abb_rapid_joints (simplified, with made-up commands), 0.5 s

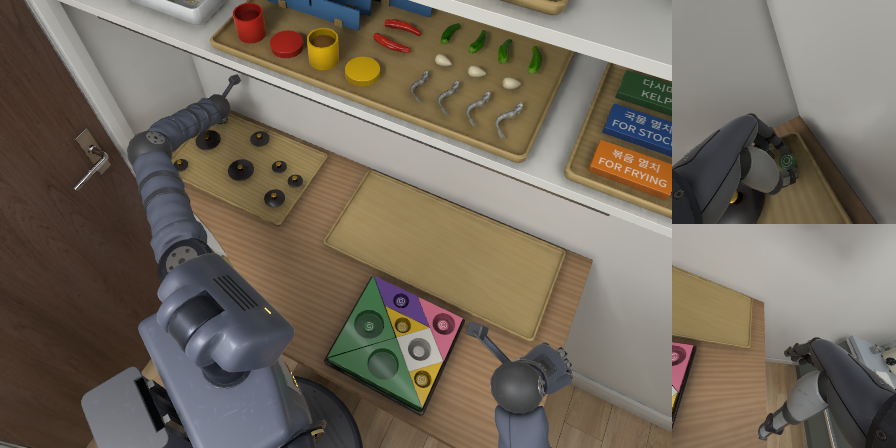R joints 84 65 -62 124 -110 90 -126, 492 -260 1077, 0 0 -100, 100 0 0, 96, tips 15 -12 123, 21 106 124, 4 106 125, -13 107 122, -28 104 102. L joints 98 85 -134 56 62 -47 116, 358 857 842, 29 16 -94, 40 -92 -3, 12, tips 16 -27 125, 15 -64 125, 7 -44 70, -10 -40 62, -21 -39 56. Torso joints 665. Base. Camera 91 -295 2043, 26 44 -86, 84 -55 -3
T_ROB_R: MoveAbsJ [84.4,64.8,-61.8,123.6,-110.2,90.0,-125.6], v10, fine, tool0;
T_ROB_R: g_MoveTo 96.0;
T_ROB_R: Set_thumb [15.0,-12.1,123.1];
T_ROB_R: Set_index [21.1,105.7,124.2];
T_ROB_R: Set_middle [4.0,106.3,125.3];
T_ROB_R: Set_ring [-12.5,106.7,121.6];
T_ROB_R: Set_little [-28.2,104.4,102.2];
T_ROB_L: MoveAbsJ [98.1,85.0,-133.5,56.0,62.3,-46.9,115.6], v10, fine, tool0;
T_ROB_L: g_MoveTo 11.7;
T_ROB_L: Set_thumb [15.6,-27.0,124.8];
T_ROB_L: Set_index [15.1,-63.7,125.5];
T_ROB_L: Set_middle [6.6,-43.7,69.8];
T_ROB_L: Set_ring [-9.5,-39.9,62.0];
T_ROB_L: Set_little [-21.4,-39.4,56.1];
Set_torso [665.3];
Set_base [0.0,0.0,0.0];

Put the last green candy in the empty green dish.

T_ROB_R: MoveAbsJ [84.4,64.8,-61.8,123.5,-110.2,90.0,-125.7], v10, fine, tool0;
T_ROB_R: Set_thumb [14.9,-12.0,123.1];
T_ROB_L: MoveAbsJ [106.9,94.6,-123.8,67.8,51.7,-57.8,107.2], v150, fine, tool0;
T_ROB_L: g_MoveTo 0.3;
T_ROB_L: Set_thumb [15.4,-33.9,123.3];
T_ROB_L: Set_index [15.5,-59.6,124.5];
T_ROB_L: Set_middle [6.6,-43.7,67.8];
T_ROB_L: Set_ring [-10.5,-40.9,61.0];
T_ROB_L: Set_little [-21.4,-40.4,55.1];
